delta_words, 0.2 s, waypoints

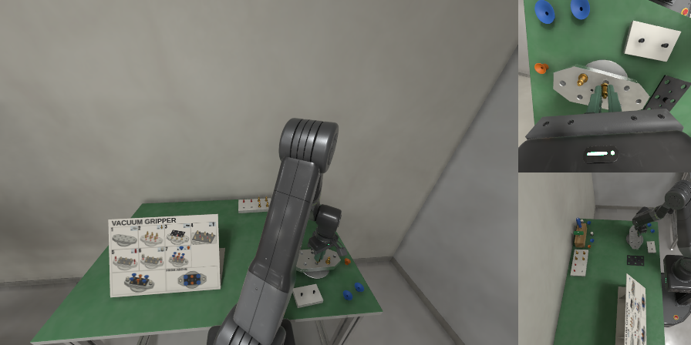R 250 664 460, 0 100 0, -90 0 -43, 11. Base. Camera 1601, 0 49 87, 100 0 0

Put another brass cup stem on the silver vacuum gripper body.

R left 1 down 3 near 1 close 11 B500500500
